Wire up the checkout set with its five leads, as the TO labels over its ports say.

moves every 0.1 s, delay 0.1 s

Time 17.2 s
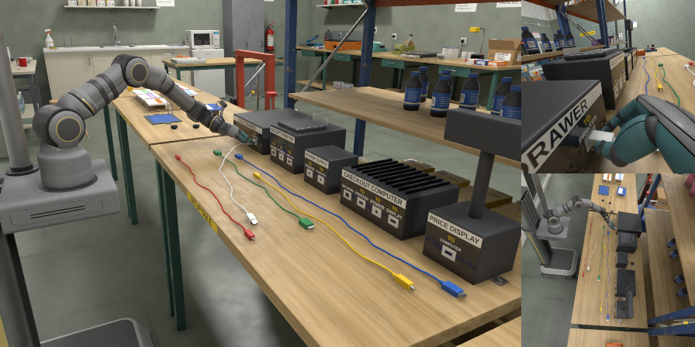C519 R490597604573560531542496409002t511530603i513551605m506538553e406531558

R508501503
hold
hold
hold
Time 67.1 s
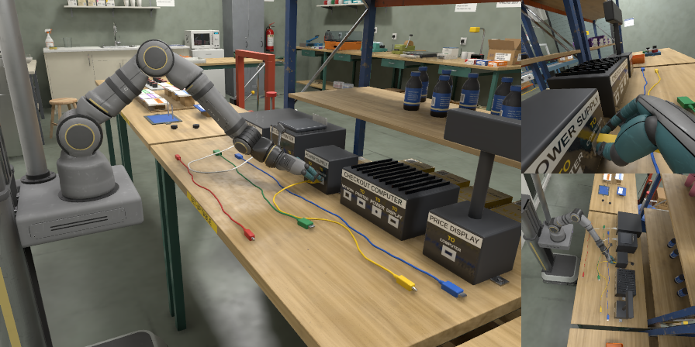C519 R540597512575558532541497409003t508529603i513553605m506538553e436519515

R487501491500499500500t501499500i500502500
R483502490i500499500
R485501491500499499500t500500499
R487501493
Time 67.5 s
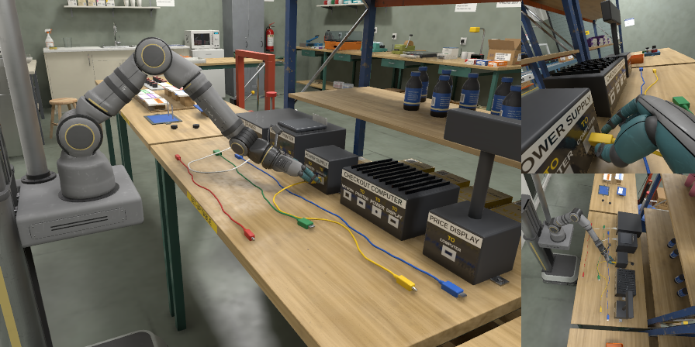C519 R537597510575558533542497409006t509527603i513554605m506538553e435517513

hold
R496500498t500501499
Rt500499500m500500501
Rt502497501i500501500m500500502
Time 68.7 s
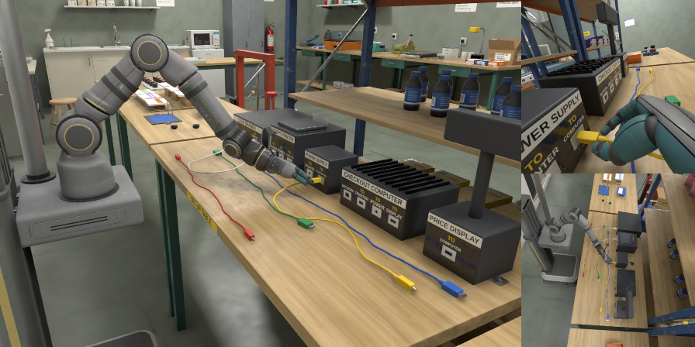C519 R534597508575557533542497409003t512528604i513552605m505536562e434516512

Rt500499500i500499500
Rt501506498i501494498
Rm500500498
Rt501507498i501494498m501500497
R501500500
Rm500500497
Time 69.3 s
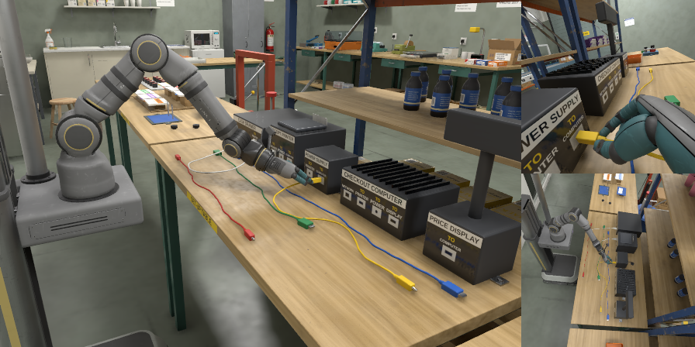C519 R534597508575557533542497409000t512531604i513548604m505536558e434516512

Rt501505499i501495499
Rt501506498i501494498
Rt501507498i501493498
R502501501t501509497i501492497
R504501502t502510497i502491497
R505502503i502490496m500501499
R506501504t503511496i502489496
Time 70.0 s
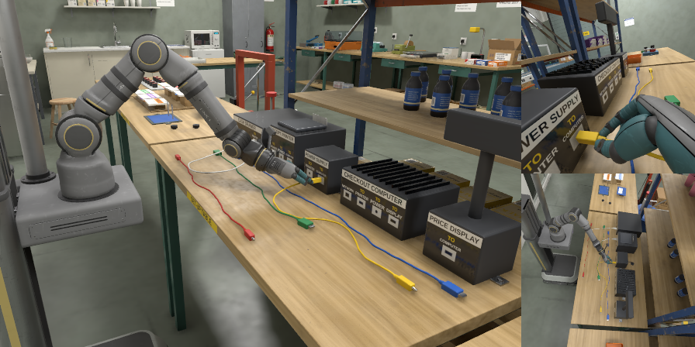C519 R534598508575557533542497409000t512532603i514548605m505537557e434516512

R508501506t503512496i502488495
R509501507t503513495i502487494m500500499
R510501507t504514495i503486494
R509501507t505515495i503485494m500500498
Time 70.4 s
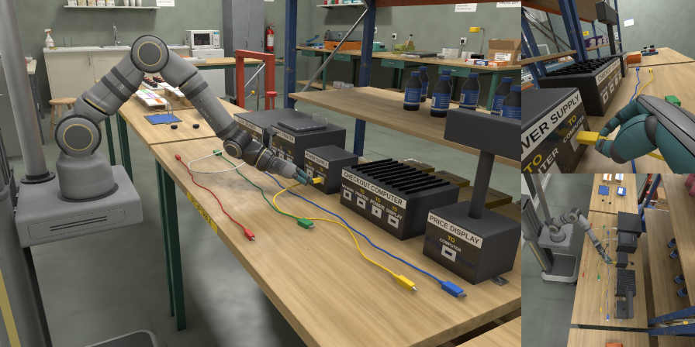C519 R534598508575557533541497409000t511532603i514547604m505537556e435516513

R509501507t504516494i503484494
Rt503513495i500487495
Rt506514495i496486494
Rt508515495
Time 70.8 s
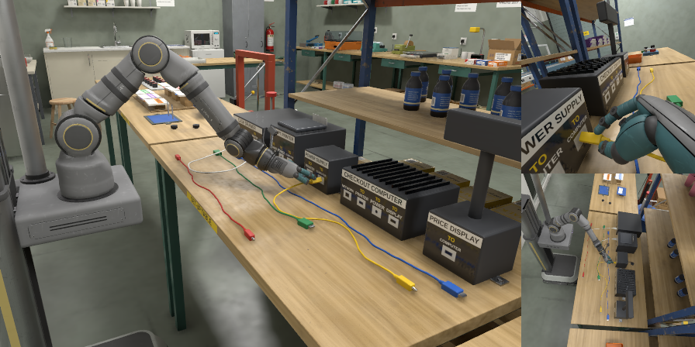C519 R535597509575557533542497409000t505533602i518546605m505537555e435517513

Rt510515495i498485493
Rt513516494i502483492
Rt512516495m500500499
R502503503t506507498i501493497
R499500500t499500500i499500500m500500501
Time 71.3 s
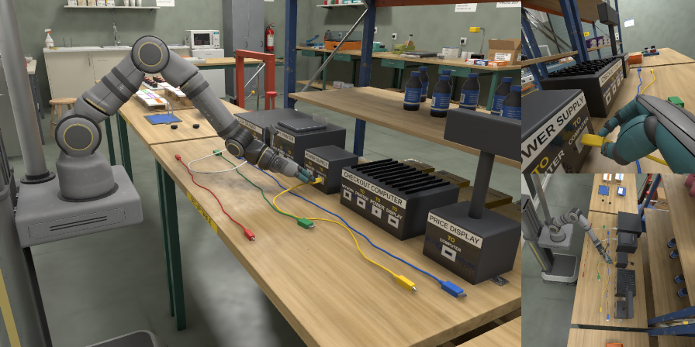C519 R536597509575557533542497409000t502533602i515547604m505537554e435517513

R498500499t500499500i499501500m500500501
R497500499t500498500i499502500
Rt501497500i499502500
Rt500496500i499504500
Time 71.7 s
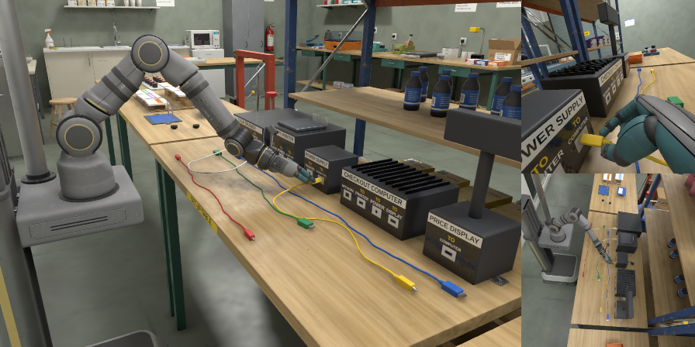C519 R535597509575557533542497409000t502531602i514550605m505537555e434516513

Rt505489501i499511500m500500502
Rt507490502i499513500m500501503
Rt509492502i500508500m500499505
Ri500502500m500499504
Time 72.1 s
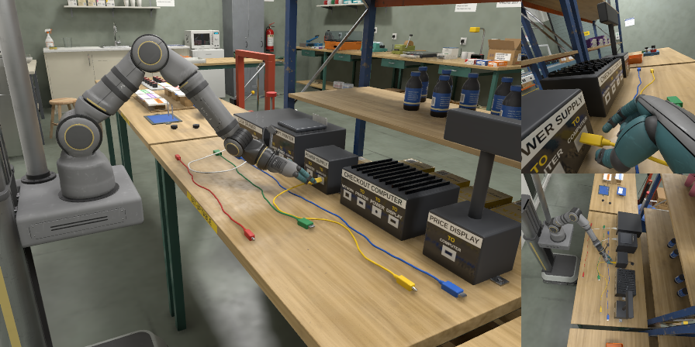C519 R535597509575557533542497409016t508521604i513561605m505538558e434516513

R497495498t504495501i500502501m500499504
R491487494t502495500i500502500m500500503
R488481491499497503500
R488479488496493508500t501498500i500501500
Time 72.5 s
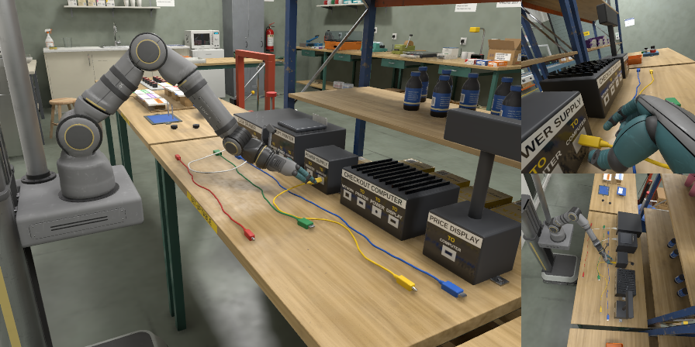C519 R533594508575557533543497410021t512516604i513563605m505537562e432513512

R491482485493488513500
R494485483490483517500
R496488482487479520500
R498490482485477521500
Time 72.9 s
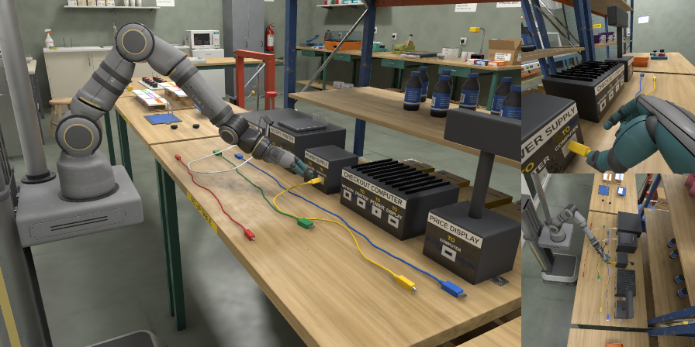C519 R530590503560571538556497417023t512515604i513564605m505537562e427508508

R500493483483476521500
R501495484481476520500
R502496484480476519500
R502497485479476517500
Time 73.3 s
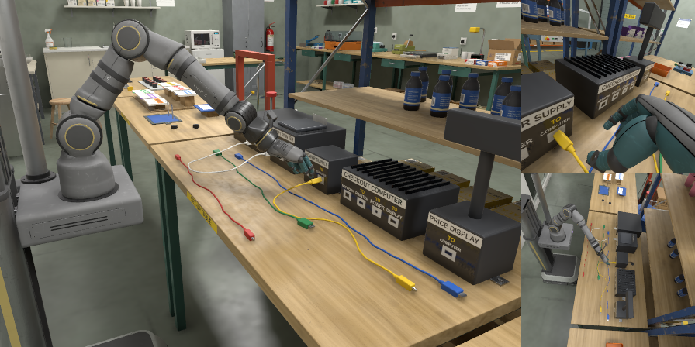C519 R529589498534588534575497434023t512515604i513564606m505537562e427509509

R503498485478477516500
R503500486477477514500
R504501486476477513500
R503501488475476511500
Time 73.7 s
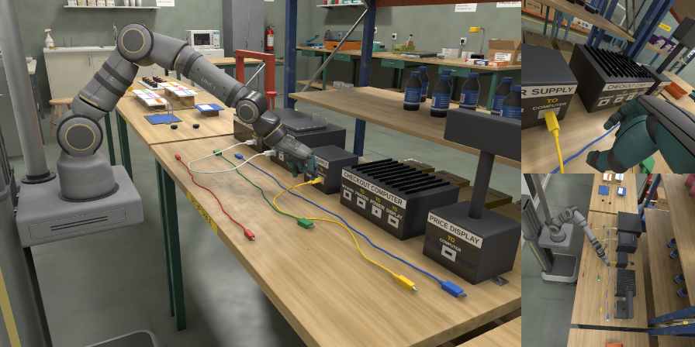C519 R530589494513597518589497455023t512515604i513564606m505537562e430511510

R503501488474476510500
R503502489474476508500
R503503489473476507500
R503503489473476505500
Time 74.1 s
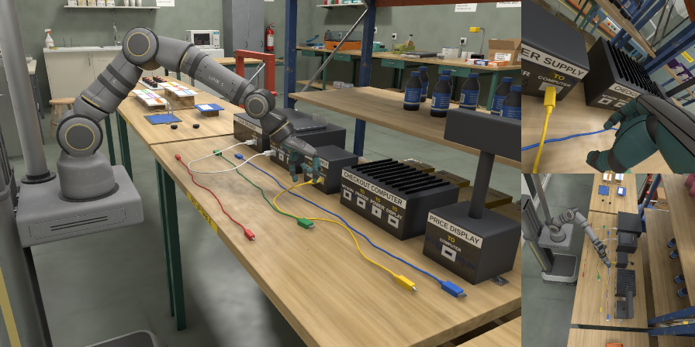C519 R530589489502600493598497480023t512515604i513564606m505537562e432513510

R502504489473476503500
R502504489473477501500
R501505488473477499500
R501505487473477498500
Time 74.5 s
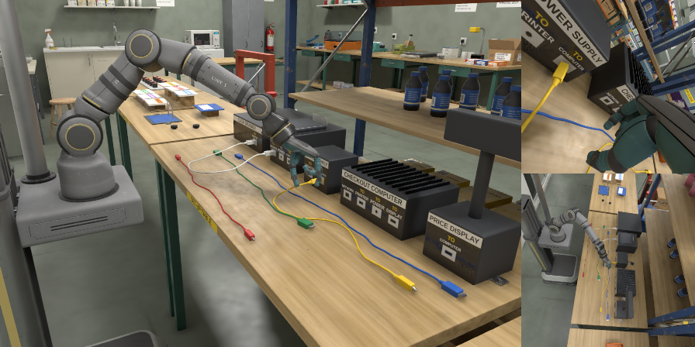C519 R531590485505594466600497506023t512515604i513564606m505537562e433514512

R501505486473476496500
R501505486473476494500
R500506486475477493500
R500506486477479492500
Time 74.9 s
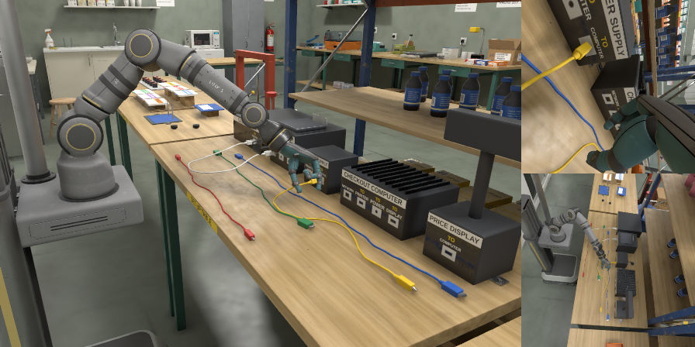C519 R532592480521580444595497531023t512515604i513564606m505537562e432514512

R500506486481482492500
R500505487484485493500
R500504489487488494500
R500503490490490495500
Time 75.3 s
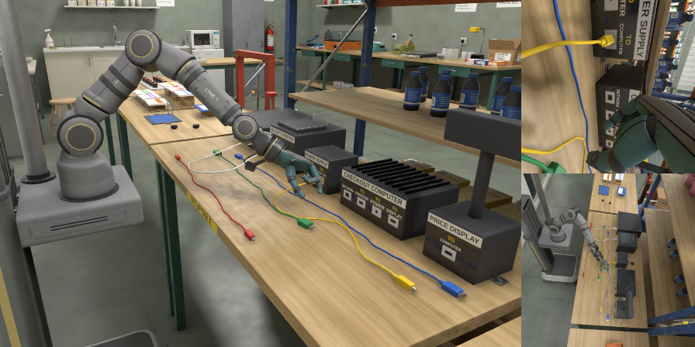C519 R532593476537567436588497548023t512515604i513564606m505537562e433514512

R500502493493493496500
hold
hold
hold
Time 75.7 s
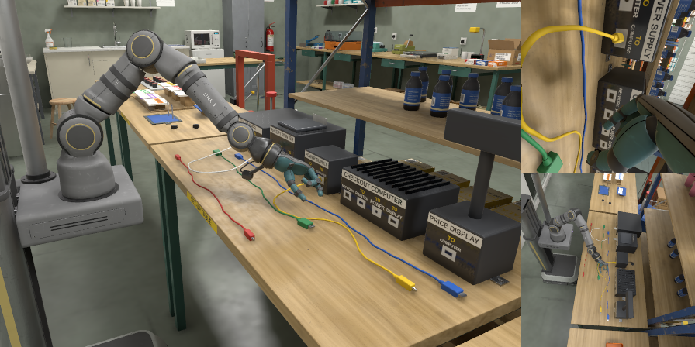C519 R532593474544561434585497553023t512515604i513564606m505537562e433515512

hold
hold
B500494500
B500483500
B500470500
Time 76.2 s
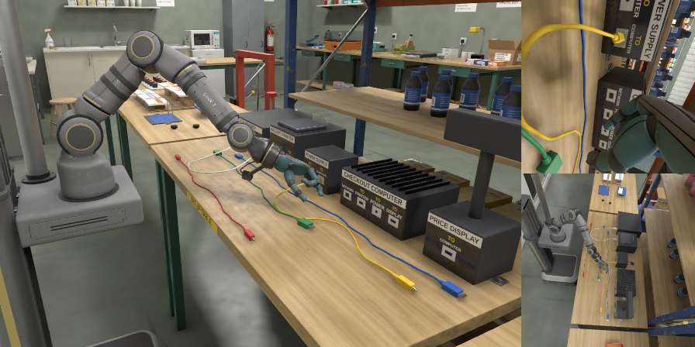C519 R533593473544561434585497553023t512515604i513564606m505537562e434515510

R502501497 B500458500
B500447501
B500438501
B500433501
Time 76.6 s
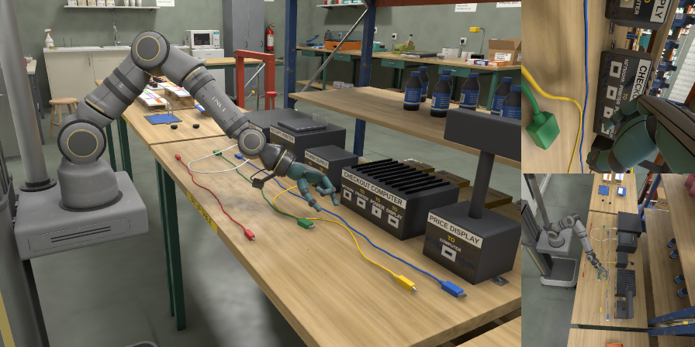C519 R542593455544561434584497553023t512515604i513564606m505537562e443515493

B500430500
B500429501
B500430501
B500434501
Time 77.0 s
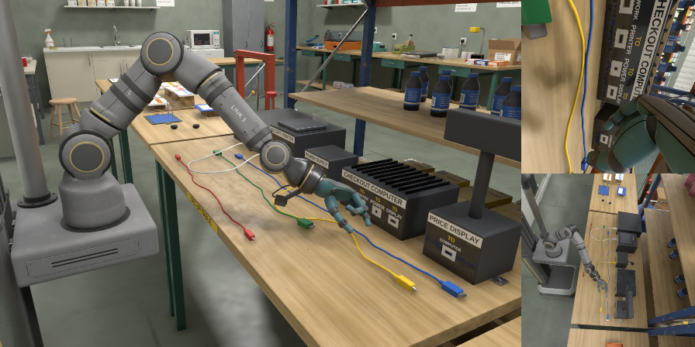C519 R555593430544562435584497554023t512515604i513564606m505537562e456515468

B500441500
B500450500
B500461500
B500473500
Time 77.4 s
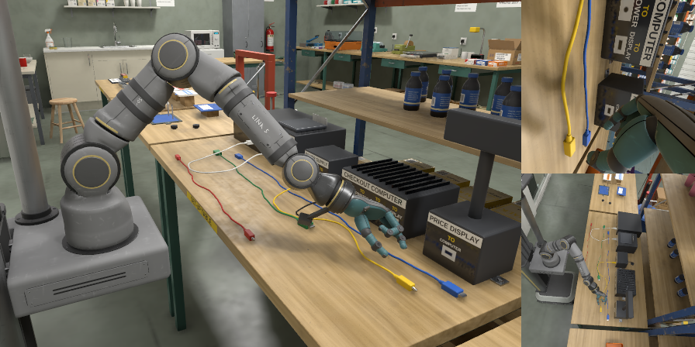C519 R565593412544562435584497554023t512515604i513564606m505537562e466515450

B500486500
hold
hold
hold
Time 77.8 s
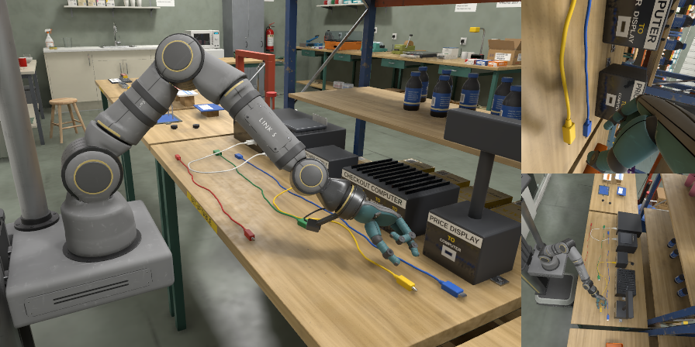C519 R567593409544561435584497554023t512515604i513564606m505537562e467515447

hold
R501507498t500502500i500498500
R500515497t500505500i500494500
R501523496t500505500
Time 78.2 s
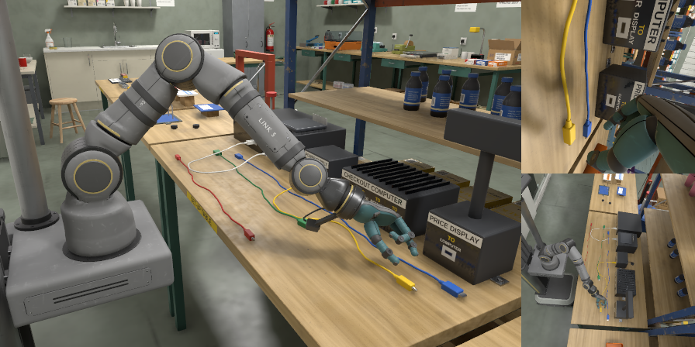C519 R567595409544561434584497554020t512517604i513562606m505537562e468516447

R501527496t500505500i500494500
R501526497t500504500i500494500
R500522498t500504500i500494500
R500516499t500504500i500494500
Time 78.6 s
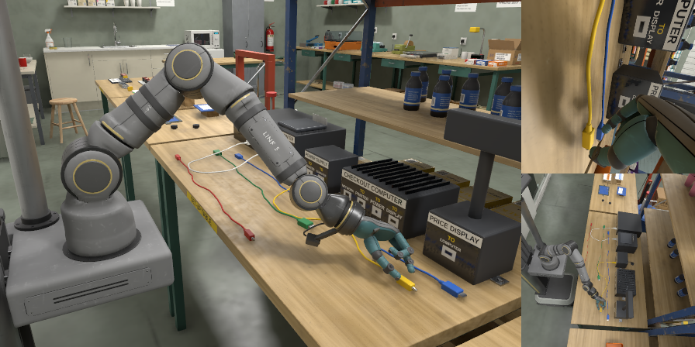C519 R567602408544562434584497554011t513522604i513555606m505537562e472520448

R500511500t500504500i500494500
Rt500504500i501494500
Rt500504500i501494500
R500501500t500505500i501493500
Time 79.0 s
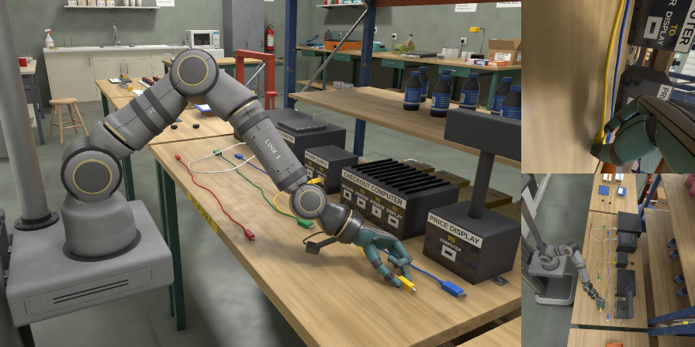C519 R567605408544561434584497554005t512526605i513549606m505537562e473522448

Rt501504499i501494498
Rt502511496i502488495m500500498
Rt502518493i503482491m500500497
Rt503519493i504482491
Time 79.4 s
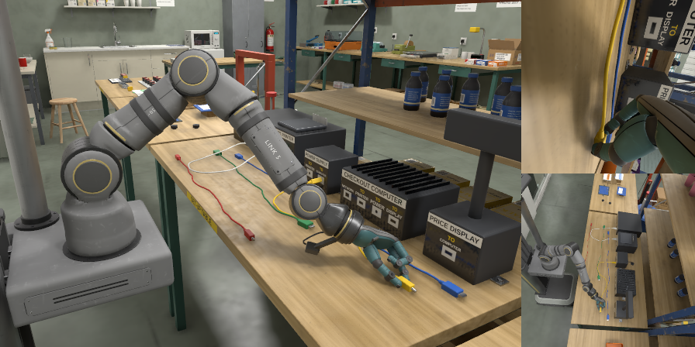C519 R567605408544561434584497554003t512527604i514547606m505537561e473522448

Rt503519493i503481491m500500497
Rm500500497
R500494500500499500500
R500484500500498500500t503516495i503484494m500500497
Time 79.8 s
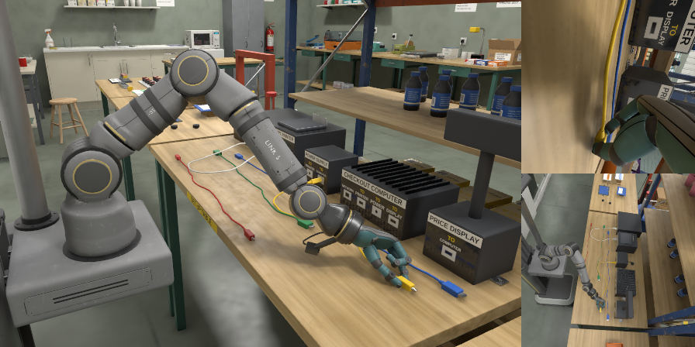C519 R567605408544561435584497554002t512527604i514547605m505537557e473522448

R499473502500493500500t502510497i502489496
R497465506500487500500t502509498i501491497m500500498
R493464513500480500500m500500498
R490466521500474500500m500500498
